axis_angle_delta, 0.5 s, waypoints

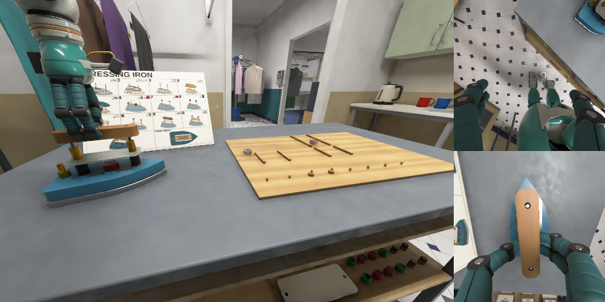R 565 -139 130, -2 0 -100, -87 50 2, 24, tips 0 -21 145, 12 21 146, -12 21 146. L 338 155 308, 0 0 -100, 0 -100 0, 126, tips 0 75 145, 12 -74 147, -12 -74 147. Base. Head -52 23. Camera 165 -73 210, 57 -72 -39, -78 -62 0

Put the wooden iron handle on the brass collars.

right position: 0.0 0.0 -1.0; rotation: -0.96 -0.28 -0.02 0.9; gripper: 1.0; thumb: 0.0 1.8 -0.7; index: 0.0 -1.5 -0.5; middle: 0.0 -1.5 -0.5
left position: 0.0 0.0 -0.1; rotation: 0.96 -0.26 0.10 0.3
base: 0.0 0.0 0.0
head: 0.1 0.0
